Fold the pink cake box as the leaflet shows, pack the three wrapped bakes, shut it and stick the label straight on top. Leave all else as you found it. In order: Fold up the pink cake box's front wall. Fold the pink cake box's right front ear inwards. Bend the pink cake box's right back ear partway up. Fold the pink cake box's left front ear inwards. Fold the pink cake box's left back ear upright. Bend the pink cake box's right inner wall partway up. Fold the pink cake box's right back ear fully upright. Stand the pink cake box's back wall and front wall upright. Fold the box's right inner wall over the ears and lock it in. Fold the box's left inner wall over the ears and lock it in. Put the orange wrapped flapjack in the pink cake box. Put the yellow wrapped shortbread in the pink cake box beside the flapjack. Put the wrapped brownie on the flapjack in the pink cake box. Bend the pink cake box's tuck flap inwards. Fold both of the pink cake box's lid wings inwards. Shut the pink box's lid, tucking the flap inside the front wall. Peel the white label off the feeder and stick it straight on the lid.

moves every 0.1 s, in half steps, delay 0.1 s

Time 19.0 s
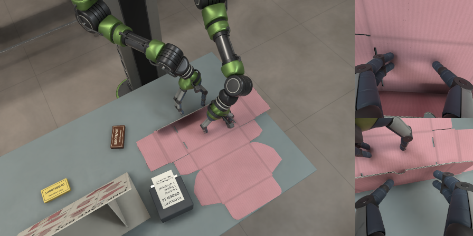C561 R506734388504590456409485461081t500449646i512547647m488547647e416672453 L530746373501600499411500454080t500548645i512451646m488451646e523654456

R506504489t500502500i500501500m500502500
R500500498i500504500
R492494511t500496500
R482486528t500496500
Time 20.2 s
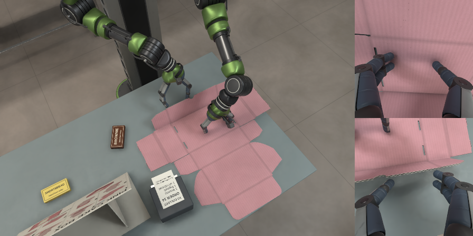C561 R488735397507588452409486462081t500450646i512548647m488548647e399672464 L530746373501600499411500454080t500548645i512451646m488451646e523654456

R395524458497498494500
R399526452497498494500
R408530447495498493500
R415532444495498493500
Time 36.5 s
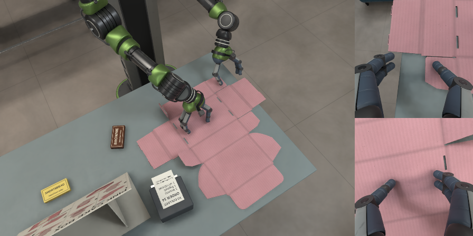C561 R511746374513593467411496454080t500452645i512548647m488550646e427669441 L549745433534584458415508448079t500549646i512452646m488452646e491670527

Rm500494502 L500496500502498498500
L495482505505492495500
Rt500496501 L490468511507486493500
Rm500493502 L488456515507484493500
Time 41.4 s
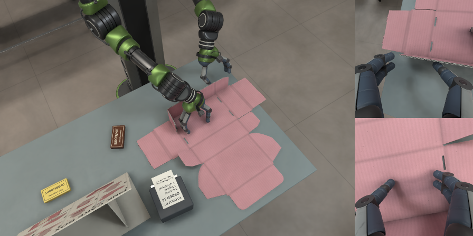C561 R510746374513593467411496454080t500450646i512548647m488548647e427669441 L535733424543586472423519439080t500549646i512452646m488452646e499670532

Rt500498500 L494542544491500495500
L517538541
L539532538496502501500
L552532533496502503500
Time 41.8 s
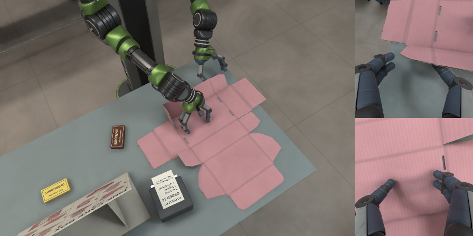C561 R510746374513593467411496454080t500450646i512548647m488548647e427669441 L533738431545583468423518438079t500549646i512452646m488452646e497667540

L565532525495504507500t500501500
L571532515495506507500
L558524506
L534514503497504504500
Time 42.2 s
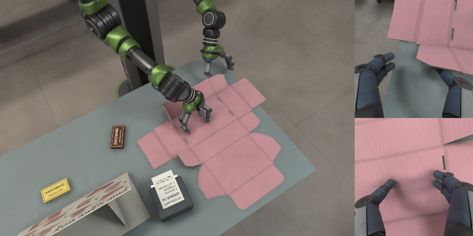C561 R510746374513593467411496454081t500450646i512548647m488548647e427669441 L542743436542584465422514439080t500549646i512452646m488452646e490667536

hold
hold
hold
Rm500490501 Lt500499500
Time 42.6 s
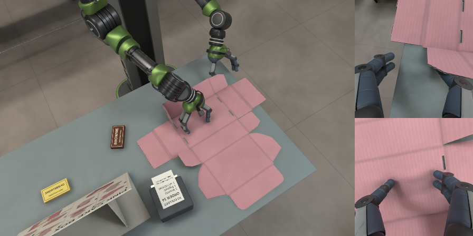C561 R511746374513593467411496454081t500450646i512548647m488548647e427669441 L546745437540584463420512441080t500549646i512452646m488452646e489668533

Rt500499500 L504502497498498498500
L508504497493496491500
L512504498488496484500
L514506498486496482500
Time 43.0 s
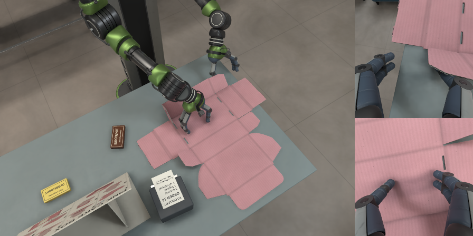C561 R511746374512593467411496455081t500450645i512548647m488548646e427669441 L546745436543582462421513440080t500549645i512452646m488452646e489668533

L519502490486496484500
R498526502 L526496483491498491500
Rt500499501m500489501 L532490470496502501500
L536480456501506510500t500501500
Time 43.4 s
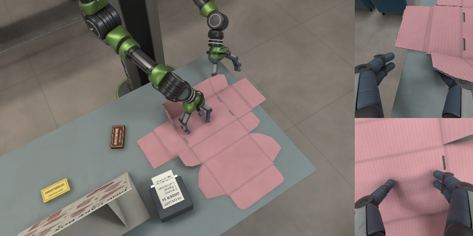C561 R511746374512593466411495455081t500450645i512548647m488548646e428669441 L549745435549576457423514438079t500549645i512452646m488452646e488668534

L531476448506508519500
L519474446509510521500
L511474447511510524500
L503476450511508524500
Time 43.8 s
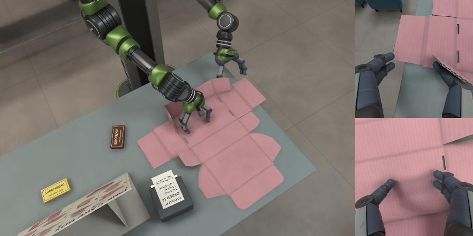C561 R511746374513593467411496454080t500451645i512548647m488548646e427669441 L553741428540581457419509442080t500549646i512452646m488452646e492670527

L494478451515506524500
L484482452521504523500
L476484452527502522500
Rt500500501 L472486454532500520500
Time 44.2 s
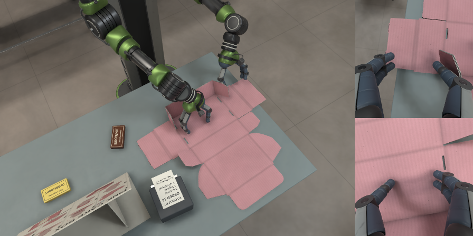C561 R511746374513593467411496454080t500451645i512548647m488548646e427669441 L552738420528588463416504445080t500549646i512452646m488452646e499672519

L467488457532500520500
L465494463532498516500
L464500469530498514500
L463502473531498512500
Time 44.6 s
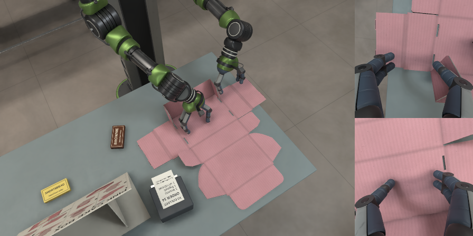C561 R511746374513594467411496454080t500451646i512548647m488549646e427669441 L546736414519596479416505446080t500549646i512452646m488452646e506673510

L457506476532498514500
Rm500488501 L450512479538500517500
L445522487536500519500t500500499
Rt500499500 L444530499528500516500t500500499
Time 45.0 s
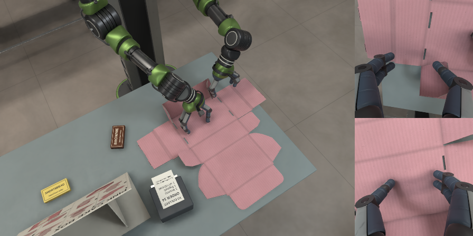C561 R511746374513594467411496454080t500451646i512548647m488549646e427669441 L539737411511599497416508446080t500549646i512452646m488452646e510672501

L451528506517500510500t500501500
hold
L486510502
hold
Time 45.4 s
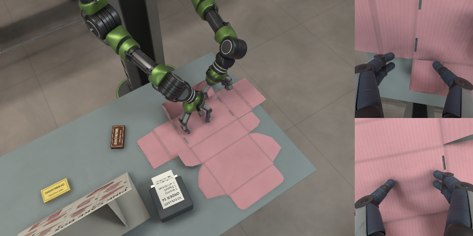C561 R511746374512594467411496454081t500450645i512548647m488548646e427669441 L532741412506600507416509447080t500549645i512452646m488452646e512672496

Rt500500501 L513494496496500499500
L534478486487500494500
L558464488479500491500
L577462496473500488500
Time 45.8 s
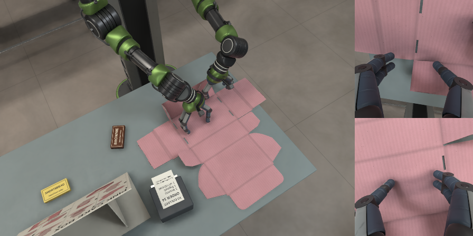C561 R511746374513594467411496454080t500450645i512548647m488548646e427669441 L534739411507600504416508447080t500549645i512452646m488452646e512672497

L589470516473500488500
L594486539473500490500
Rt500501500 L589502528479506491500
Rm500488501 L580518492487518490500
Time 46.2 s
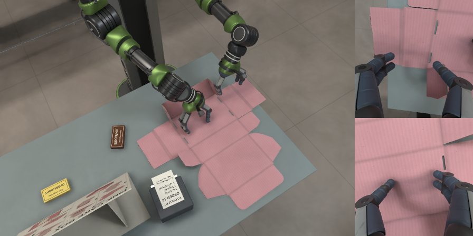C561 R511746374513594467411496454080t500451646i512548647m488548646e427669441 L548735414513599489416504446080t500549645i512452646m488452646e511672501

L571524453494530487500
L564528432500540486500
L558524427502546482500
L552518428503552480500
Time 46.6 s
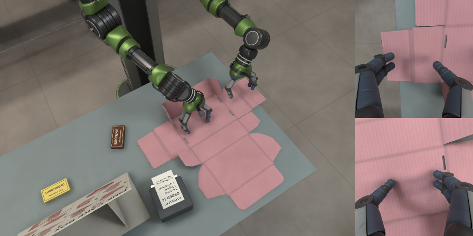C561 R511746374512594467411495455080t500451645i512548647m488549646e427669441 L559738408517597482409508460080t500549645i512452646m488452646e516671496

L549512434503560478500
Rt500501501m500487501 L544506439505566474500
L542502443506570473500
L537498446506574471500
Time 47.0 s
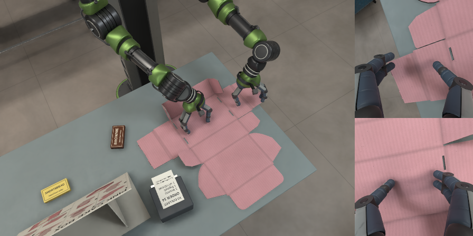C561 R511746374512594467411495455080t500451645i512548647m488549646e427669441 L567740397522595477403521492080t500549645i512452646m488452646e525667482

L535496448506576471500
Rt500501501 L535494450506578469500
L535494450506578469500
L537494450506578469500
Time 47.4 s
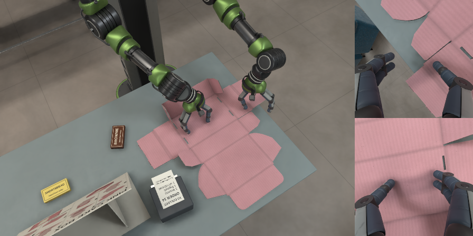C561 R511746374512594467411496454080t500451645i512548647m488549646e427669441 L573740389527591470413536532080t500549645i512452646m488452646e530662472

L537494450506578469500
Rt500501501 L537494450506578469500
L530494460506564473500
Rm500486501 L518496474504542482500
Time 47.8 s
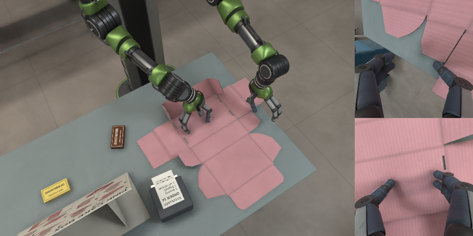C561 R511746374512594467411496454080t500451645i512548647m488549646e427669441 L579738381527588460442548566080t500549645i512452646m488452646e533656463

hold
L503500496
Rt500501501
hold
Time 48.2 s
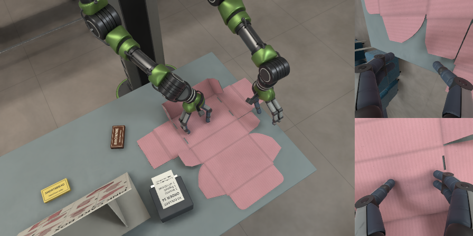C561 R511746374513594467411496454080t500451646i512548647m488549646e427669441 L580738378527587458454550573080t500549645i512452646m488452646e534654460

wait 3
L502502500
hold
hold
L500502500
Rm500485501 L500504500
L498516498
L494528497
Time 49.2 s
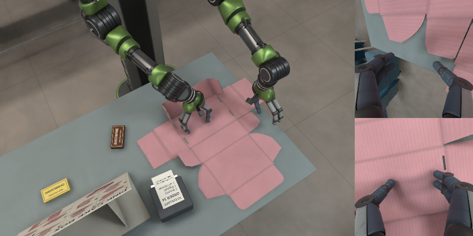C561 R511746374513594467411496454080t500451646i512548647m488548646e427669441 L580738379527587458454550573080t500549645i512452646m488452646e534654460

L487528492
L481518487
L483508488
L489506492498500502500
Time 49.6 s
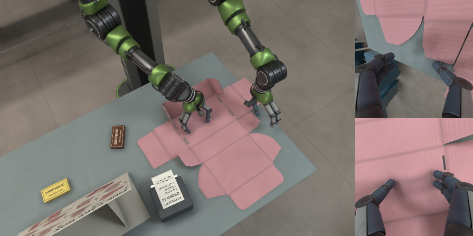C561 R511746374513594467411496454080t500451646i512548647m488548646e427669441 L579741378527587458454550573078t500548645i512452646m488452646e534652458

L500498498490500513500
L504490503482500526500
L508480503475500537500t500503500
L508474503472500543500
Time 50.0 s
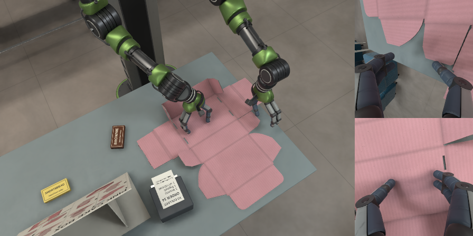C561 R511746374513594467411496454080t500451646i512548647m488549647e427669441 L579740378521586454450550571079t500548645i512452646m488452646e535653459

Rm500484501 L504470503472498545500
L498468498472498543500t500503500
Rt500499500m500483500 L489466492477498535500
L480464485485500524500t500504500
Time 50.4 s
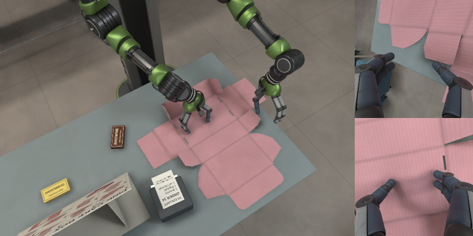C561 R511746374513594467411496454080t500452646i512548647m488549647e427669441 L580736378502581442439547564079t500548645i512452646m488452646e540653463

L463470475492500511500
L448478465500500500500
L429486454508498489500
L415492444513498480500
